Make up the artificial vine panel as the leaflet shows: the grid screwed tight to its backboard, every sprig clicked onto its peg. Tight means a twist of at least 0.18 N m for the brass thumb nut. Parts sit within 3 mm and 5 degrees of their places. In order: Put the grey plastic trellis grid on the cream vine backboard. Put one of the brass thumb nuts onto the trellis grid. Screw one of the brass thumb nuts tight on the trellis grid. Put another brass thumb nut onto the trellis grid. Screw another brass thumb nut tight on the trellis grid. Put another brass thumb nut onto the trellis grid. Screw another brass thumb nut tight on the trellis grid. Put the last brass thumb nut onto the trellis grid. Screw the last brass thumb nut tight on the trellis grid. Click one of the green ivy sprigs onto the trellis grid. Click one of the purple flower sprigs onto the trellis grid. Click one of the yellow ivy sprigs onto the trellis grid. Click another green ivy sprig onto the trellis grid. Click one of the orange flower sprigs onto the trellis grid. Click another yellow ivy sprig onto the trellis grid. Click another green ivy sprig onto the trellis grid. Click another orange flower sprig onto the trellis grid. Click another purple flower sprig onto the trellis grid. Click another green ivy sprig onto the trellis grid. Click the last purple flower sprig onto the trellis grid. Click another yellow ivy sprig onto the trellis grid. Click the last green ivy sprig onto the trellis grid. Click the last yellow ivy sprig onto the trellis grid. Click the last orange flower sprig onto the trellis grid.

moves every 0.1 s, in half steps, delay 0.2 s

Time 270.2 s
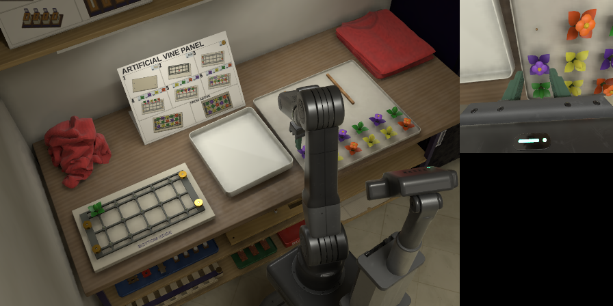C552 R546858538500600500589500545044e541737470

hold
hold
R499500497
R497500497
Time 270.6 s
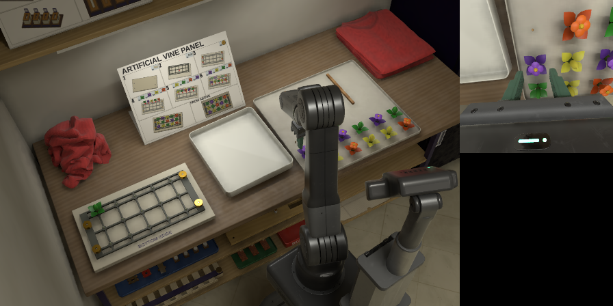C552 R547858539500600500589500545044e541737471

hold
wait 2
R499512497
R499526497
R499534497
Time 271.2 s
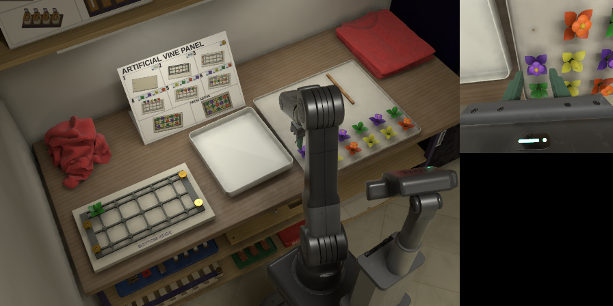C552 R546859539500600500589500545044e541737471

R500532500
R501528498
R501520498
R499510497
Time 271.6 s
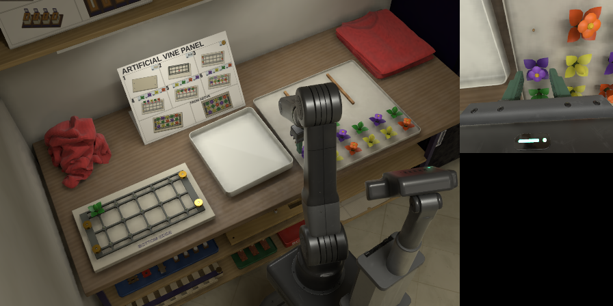C552 R546865539500600500589500545044e540739475

R499504497
hold
R501498498500500500460
R501498498500500500460
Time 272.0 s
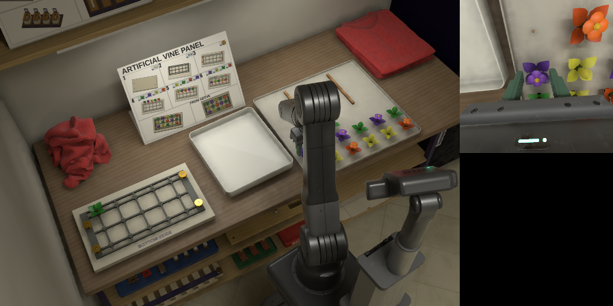C552 R546868539500600500589500545044e540740477

R501498498500500500460
hold
R498498499502500501490
R498498499502500501490
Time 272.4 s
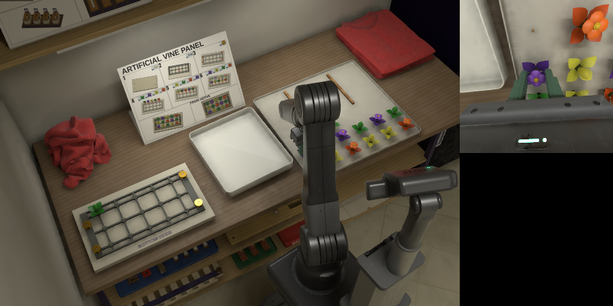C552 R546868539500600500589500545029e540740477

R499498497500500500490
hold
R501500498
hold
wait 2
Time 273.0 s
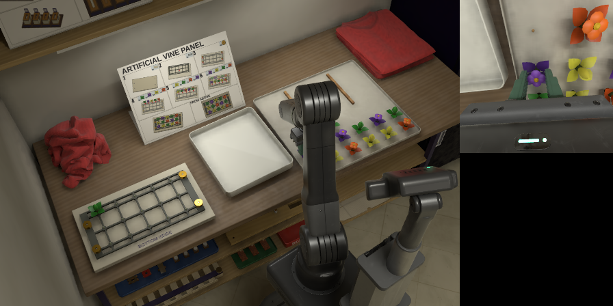C552 R546868539500600500589500545029e540740477

hold
R499480497
R495460498
R479446493
R456446485
R428462474
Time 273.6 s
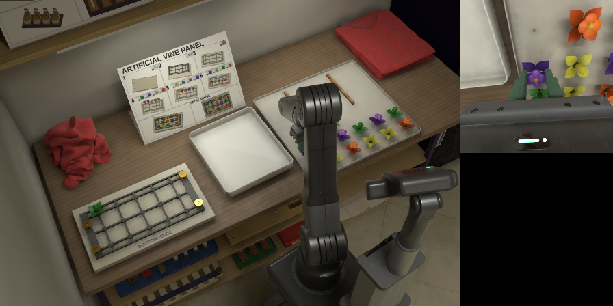C552 R545863538500600500589500545029e540739474

R407482469
R395494466
R393498465
R394498463
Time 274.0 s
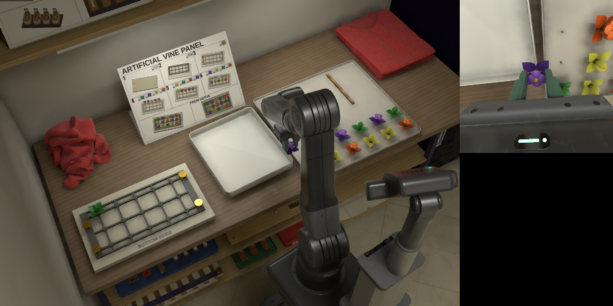C552 R529856533501600500589499545029e537736465

R395496466
R395496466
R395496466
R393496465
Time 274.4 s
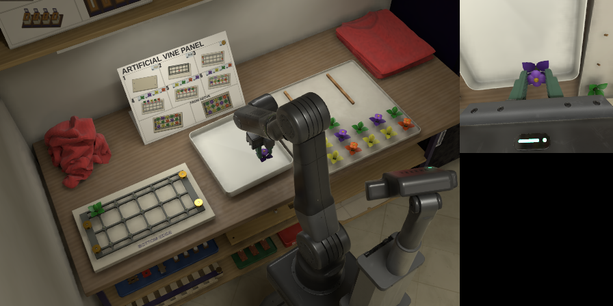C552 R506855526501600501589499545029e530735461

R393496465
R395498466
R395498466
R395498466
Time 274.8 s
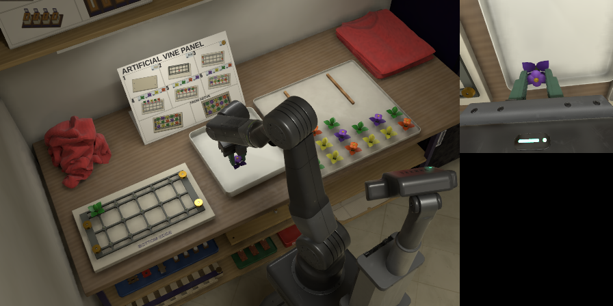C552 R484855519501600501589499545029e522736458

R394496467
R394496467
R395496466
R395498466
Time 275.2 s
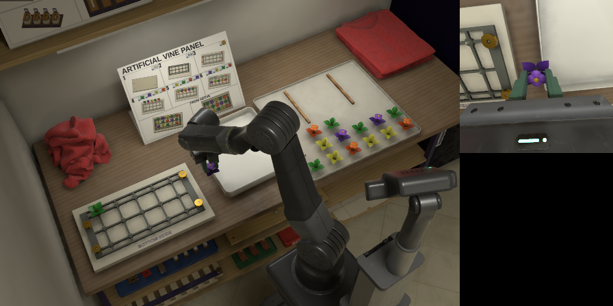C552 R464854512501600501589499545029e512739457

R395496466
R397496466
R397496465
R397496465
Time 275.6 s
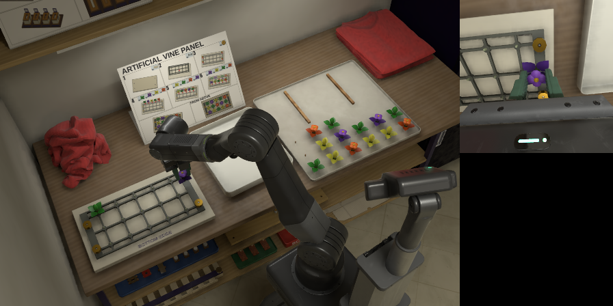C552 R438854504501600500589499545029e500744456

R397496466
R397496466
R397496466
R397496465
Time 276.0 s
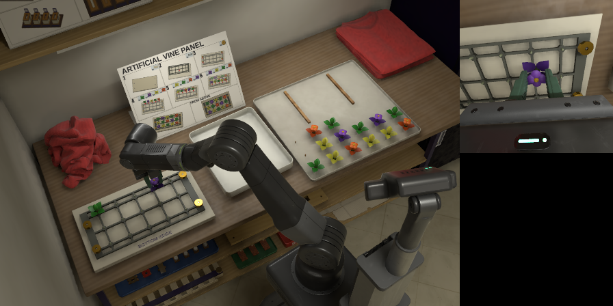C552 R415853497501600500589499545029e487751454

R399496465
R408498470
R422504473
R452514485
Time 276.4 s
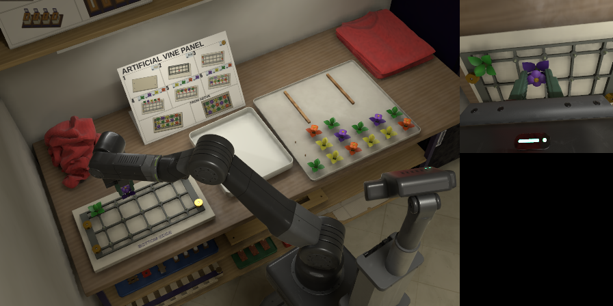C552 R393853490501600500589499545029e473762452

R481520494
R498512499
R503504499
hold
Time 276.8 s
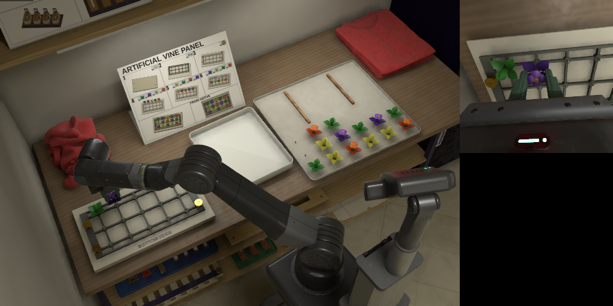C552 R383856487500600500589500545029e465771451

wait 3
R504496500
R506496501
hold
hold
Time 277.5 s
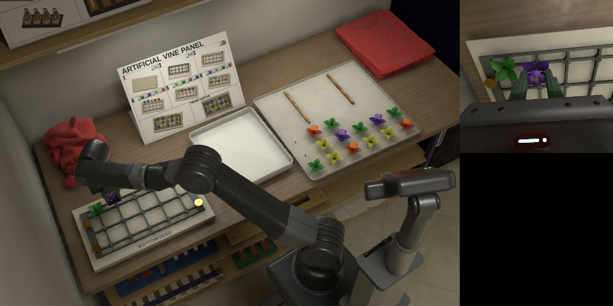C552 R383856487500600500589500545029e465771451

hold
R502506501
R501516503
R502520501
R503518499
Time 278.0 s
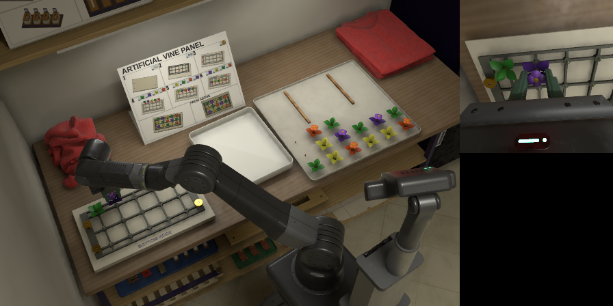C552 R384857487500600500589500545029e465771451

R503516499
R504514500
hold
hold
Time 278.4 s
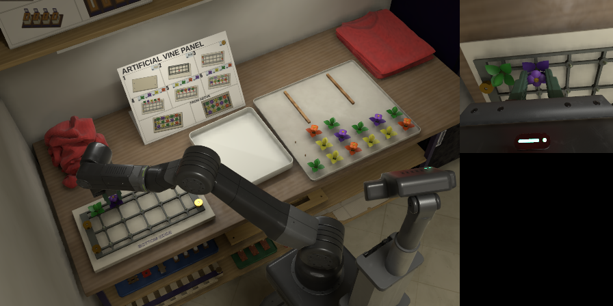C552 R384861487500600500589500545029e464772452

R502500501
R502496501
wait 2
R503498499
R503500499501500498515
hold
R502502501
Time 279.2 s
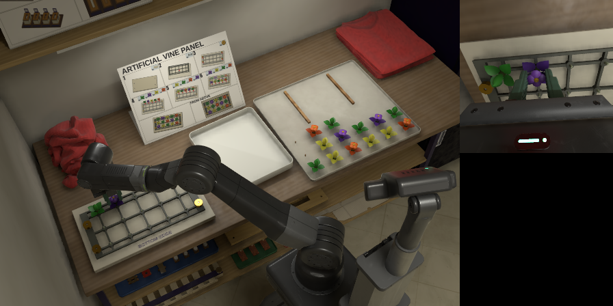C552 R384861487499600500589501545029e464772452

hold
hold
hold
hold
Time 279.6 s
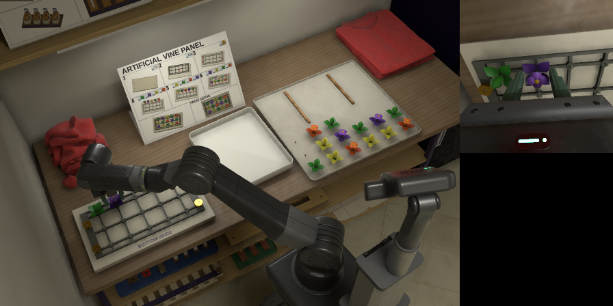C552 R384862488500600500589500545044e464773452

hold
R503478499
R504458500
R514438502
R529432509
R556444517
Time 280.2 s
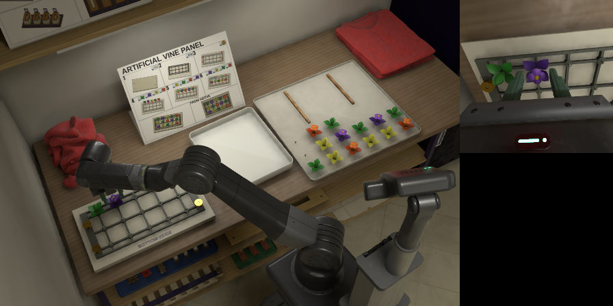C552 R384858488500600500589500545044e465771452

R582466526
R600486532
R603500534
R603506534
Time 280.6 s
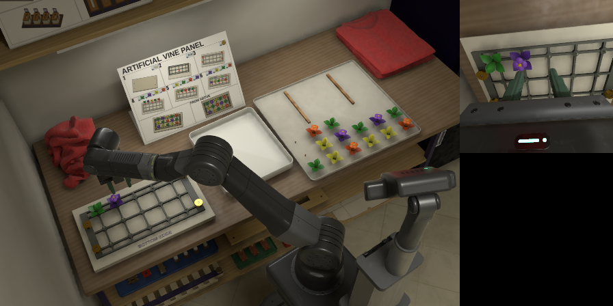C552 R395847491500600500589500545044e474761452

R603506534
R605504534
R605504534
R605504534
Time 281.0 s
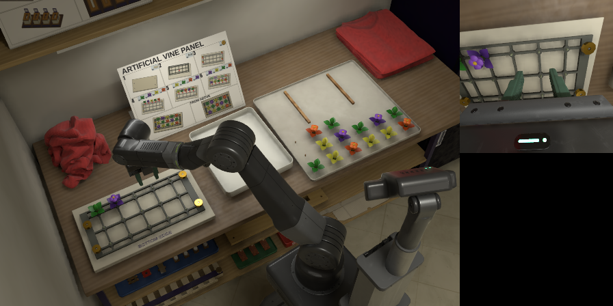C552 R416848498500600500589500545044e488750454

R605506534
R606506533
R604506532
R603504534
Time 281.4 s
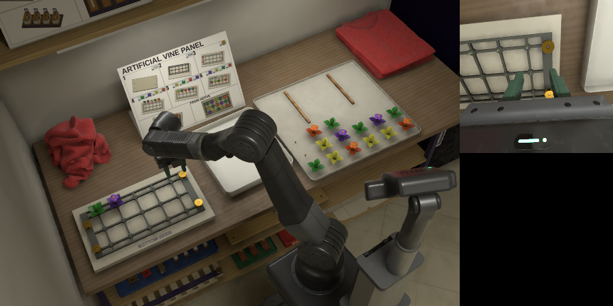C552 R438849506500600500589500545044e501744456

R603504534
R603506534
R603506534
R603506534
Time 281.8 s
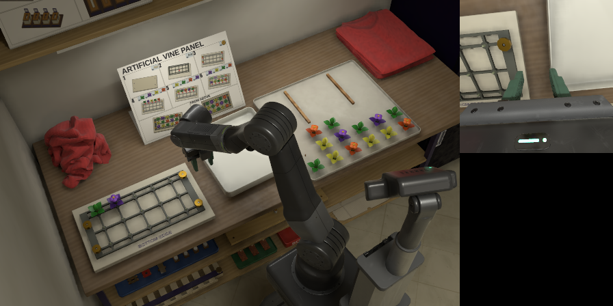C552 R460851513500600500589500545044e512739457

R603506534
R603506534
R603506534
R603506534
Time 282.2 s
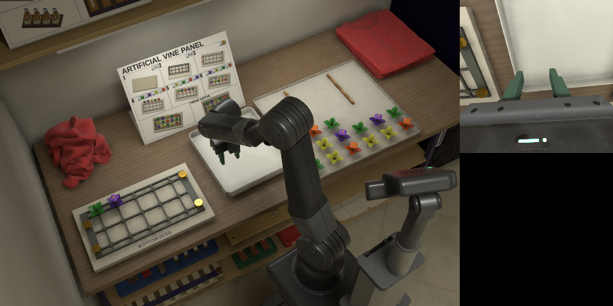C552 R482853521500600500589500545044e521737459

R603506534
R603506534
R603506534
R603506534
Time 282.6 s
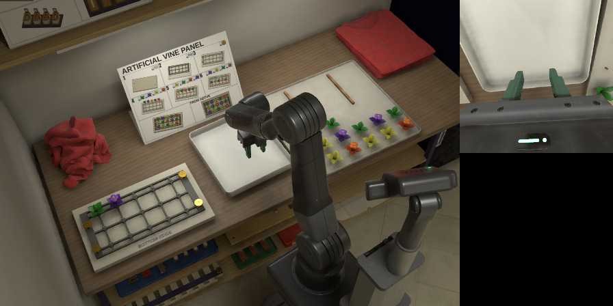C552 R504854528500600500589500545044e529736462

R603506535
R603508535
R603508535
R603506535
